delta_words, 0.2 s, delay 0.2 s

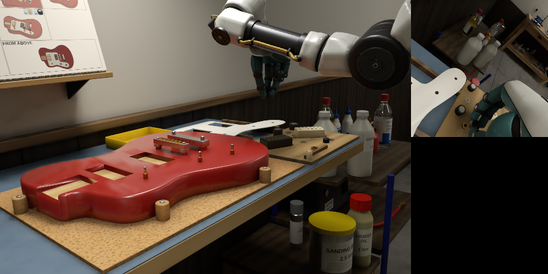R 144 127 956, 1 100 0, 65 0 76, 7, tips 15 37 124, 23 60 125, 6 57 125, -10 42 56, -22 42 51. Base. Camera 258, -1 24 97, 100 4 0

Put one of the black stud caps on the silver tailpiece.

R left 93 down 1 near 50 ccw 7 close 7t501511497i499494498m500495498r500500500l500500500 B500500500
